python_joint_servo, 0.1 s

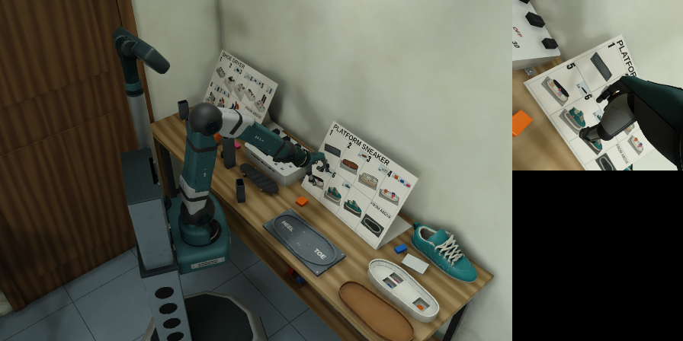R joints -13 4 132 -7 -22, 537 108 160, 31 -17 -94, 84 50 19, 42, tips 15 8 125, 15 86 125, 6 43 74. Torso joints 529. Base. Camera -46 -1139 1370, 20 73 -66, 96 -28 -2
arm.servo_j([-0.221, 0.068, 2.307, -0.114, -0.393])
arm.gripper.move(0.042)
arm.move_thumb(0.015, 0.008, 0.125)
arm.move_index(0.015, 0.086, 0.125)
arm.move_middle(0.006, 0.043, 0.074)
torso.move(0.529)
base.move(0.000, 0.000, 0.000)

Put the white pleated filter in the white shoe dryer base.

arm.servo_j([-0.094, 0.091, 2.274, -0.128, -0.525])
arm.move_thumb(0.015, 0.007, 0.125)
arm.move_middle(0.006, 0.043, 0.075)
